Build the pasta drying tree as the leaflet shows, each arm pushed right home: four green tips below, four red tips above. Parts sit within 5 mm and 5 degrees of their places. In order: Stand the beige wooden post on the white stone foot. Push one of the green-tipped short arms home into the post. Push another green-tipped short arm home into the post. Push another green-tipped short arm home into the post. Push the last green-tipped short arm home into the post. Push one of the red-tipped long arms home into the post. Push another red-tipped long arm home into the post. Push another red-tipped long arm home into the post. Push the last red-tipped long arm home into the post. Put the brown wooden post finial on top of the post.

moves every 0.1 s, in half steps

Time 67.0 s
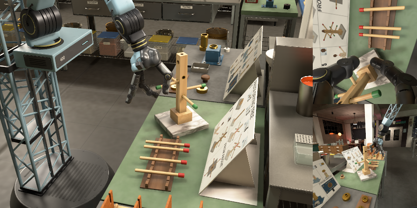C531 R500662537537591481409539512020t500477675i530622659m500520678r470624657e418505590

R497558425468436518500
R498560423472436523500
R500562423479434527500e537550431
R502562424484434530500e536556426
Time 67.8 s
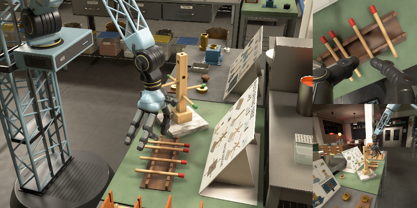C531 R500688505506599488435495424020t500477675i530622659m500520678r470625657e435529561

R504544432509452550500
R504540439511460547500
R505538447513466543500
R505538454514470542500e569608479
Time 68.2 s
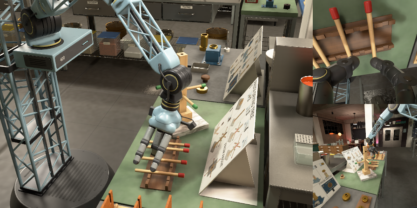C531 R499696492475597496464487408020t500477675i530622659m500520678r470625657e447550550

R507536458514474539500e569614484
R508544465514478534500e555616482
R503554469513482529500
R501544479509488520500
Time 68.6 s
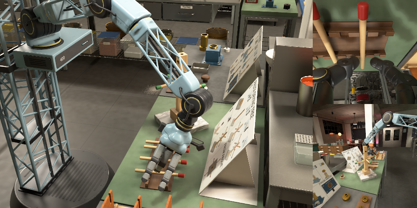C531 R499706484454589501481491402020t500477675i530622659m500520678r470625657e459575546

R501520494
hold
hold
R504506505i500502498m500499500
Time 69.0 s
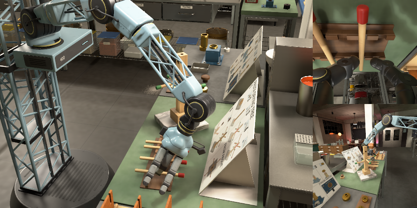C531 R499707484452588501482491402020t500477675i530622659m500520678r470625657e461580545

R505512508500502500500t500503500m500497500
R503516507t500505499i500501499m500491497r500498502
R502516501t500500501i500503497m500499500r500500499
R500516500t500501500m500499500r500500499
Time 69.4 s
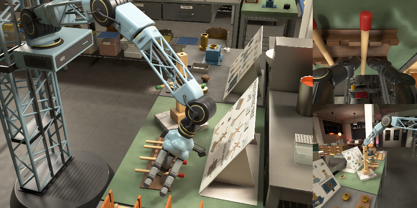C531 R500710485452588501481491402013t500480676i530621660m500516677r470623658e462582545

R500518500t500507497i500501499m500489496r500497503
R500518500t500501500i500504496m500501501r500501499
R500514500
R499508502t500498502m500506503
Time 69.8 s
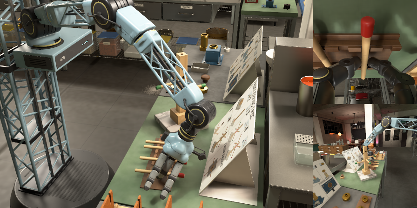C531 R500713485452588501481491402012t500481675i530620661m500516678r470621661e462584545

Rt500498501i500503497m500503501
Rt500499500m500501500r500503497
Rr500503497
Rt500502500i500506495m500497500r500506495
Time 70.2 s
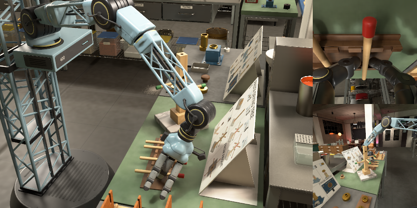C531 R500714485452588501481491402015t500480676i530619662m500518678r470618663e462584545

R498500499t500505500m500495500
R497500501m500494500
Rt500505500m500494500
R500498500t500504498i500501499m500492496
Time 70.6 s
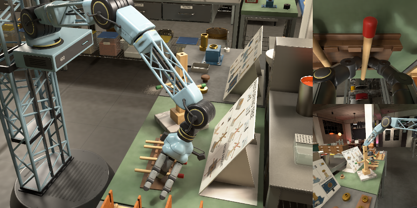C531 R500714485452588501481491402008t500483676i530624658m500515679r470625657e462584545

R500490500t500512494i500497502m500479489r500496503
R501478503499502497500t500520489i500493506m500467481r500492506
R506458513494504487500t500522489i500491507m500466481r500493506
R514442527489506477500i500493505r500492506
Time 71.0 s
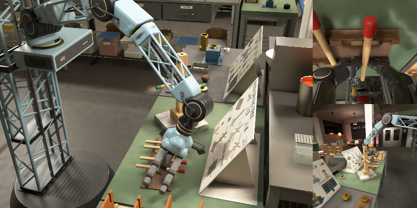C531 R501708487458591500479490403005t500485675i530613667m500513677r470618663e461578546

R518442539486510466500i500495504r500492506
R521452546485514460500i500498501r500492506
R523460547486514458500r500492505e451390531
R528458554486516454500i500499500r500492505e443396528
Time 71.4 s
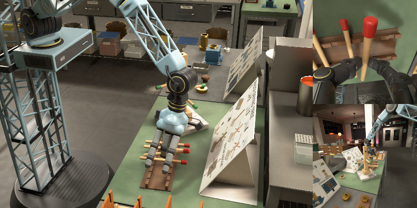C531 R506699495481598492468486406005t500485675i530608670m500513677r470609669e453553553

R529458560486520449500i500495503e438400532
R530456565489522446500i500494504r500494503
R533454569492526448500
R534452568498528454500
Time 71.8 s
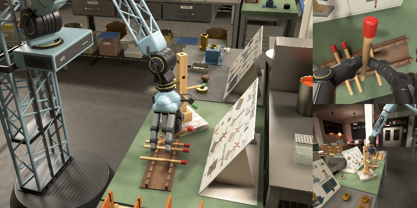C531 R514688510519596481447494416005t500485675i530603673m500513677r470600674e443534563

R530458558505526468500i500500499r500496502
R526464549515522483500
R532460550529524499500i500500499r500496502
R542450558541524509500i500495502
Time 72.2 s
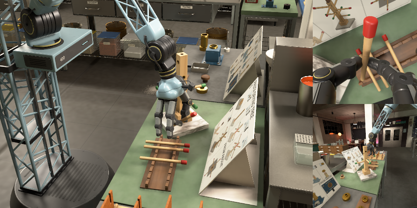C531 R522680521525596490432511428005t500485675i530602673m500513677r470597676e438527567

R546446559549520516500i500493503
R546448554553516521500e505534454
R544452550554514523500e519550450
R543452552554514526500e531562453
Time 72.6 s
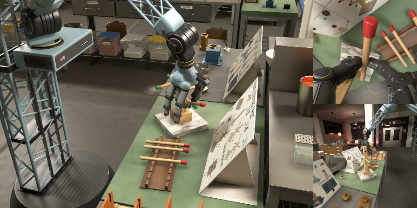C531 R531669534512596523420524444005t500485675i530596676m500513677r470596676e438532560

R540454553553512528500
R531460552546508524500
R518472544536504517500
R508484526520502510500
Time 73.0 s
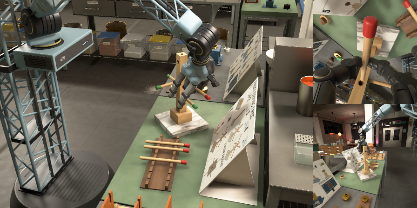C531 R537661545501587549414526457005t500485675i530595676m500513677r470596676e445543554

hold
hold
R498500499503498499500
R500500500
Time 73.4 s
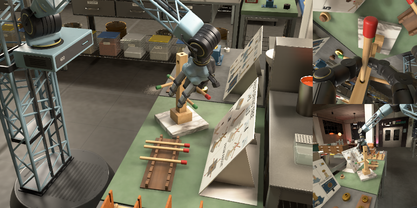C531 R537661545500586551414526457005t500485675i530595676m500513677r470596676e446545553

hold
R499500502
R496500510
R493502515500498500500
